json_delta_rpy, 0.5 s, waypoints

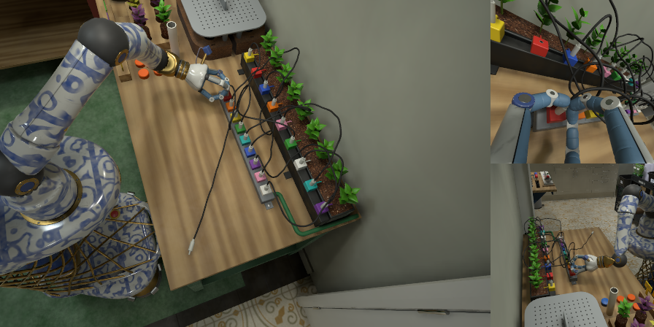R 636 207 82, 82 -44 -36, -44 -89 9, 1, tips 0 -12 133, 1 3 133, -9 6 132. Base. Camera 379 -404 929, 23 36 -90, 93 -35 9

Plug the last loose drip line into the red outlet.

{"arm": {"position": {"x": -0.9, "y": -0.2, "z": -2.0}, "rotation": {"roll": -0.3, "pitch": 0.4, "yaw": 0.1}, "grip": 0.00, "thumb": {"thumb_x": 0.0, "thumb_y": 6.0, "thumb_z": -3.9}, "index": {"index_x": -8.0, "index_y": -7.1, "index_z": -6.9}, "middle": {"middle_x": 6.8, "middle_y": -4.4, "middle_z": -5.0}}, "base": {"forward": 0.0, "left": 0.1, "turn_left": 0.0}}
